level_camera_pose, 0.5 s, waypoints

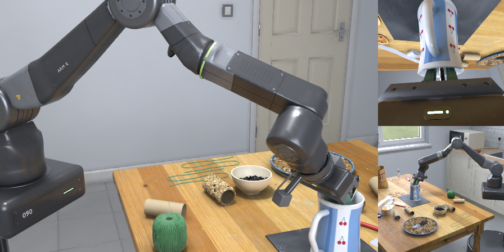R 298 399 762, 55 76 35, -53 0 85, 19. Camera 534, -1 29 96, 100 2 0
R574600441555576535447500585019

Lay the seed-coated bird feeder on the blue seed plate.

R564587441552579531441506581019
